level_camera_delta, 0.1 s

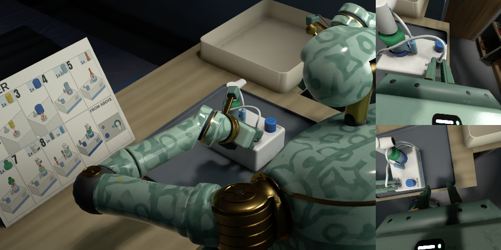R 280 866 1309, -33 90 27, 63 0 78, 40. L 139 943 1200, 58 56 59, 71 0 -70, 13. Base. Camera 1053, -2 61 79, 100 2 0

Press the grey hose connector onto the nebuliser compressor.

R500500500 L500515500498500500487 B500500500
